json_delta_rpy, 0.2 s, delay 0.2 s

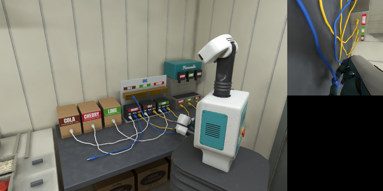R 230 -445 24, -57 -42 -71, 60 -80 -1, 4, tips 18 33 106, 19 60 107, 6 44 70, -10 40 63, -21 40 56. Base. Camera -149 748 753, 55 -76 -35, -81 -59 0

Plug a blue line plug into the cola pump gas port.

{"arm": {"position": {"x": 23.3, "y": -4.0, "z": 25.9}, "rotation": {"roll": -1.2, "pitch": 3.7, "yaw": 7.1}, "grip": 0.00, "index": {"index_x": 0.0, "index_y": -1.0, "index_z": 0.3}, "middle": {"middle_x": 0.0, "middle_y": 0.0, "middle_z": -2.8}, "ring": {"ring_x": 0.0, "ring_y": 0.0, "ring_z": -1.6}, "little": {"little_x": -0.2, "little_y": 0.0, "little_z": -1.1}}}
